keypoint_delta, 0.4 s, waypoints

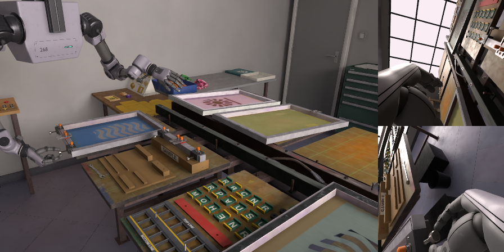R -649 658 1314, 84 -1 55, 41 66 -62, 11, tips 15 28 124, 22 65 125, 5 43 74, -11 40 66, -27 38 59. L -81 386 1521, 65 74 18, -52 26 82, 96, tips 15 12 123, 26 -105 124, 5 -106 125, -16 -106 122, -40 -102 103. Base. Camera 668, 0 36 93, 100 0 0

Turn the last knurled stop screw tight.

R502499496494520510507480489t500500500i500500500m500500500r500500499l500500500 L500500500
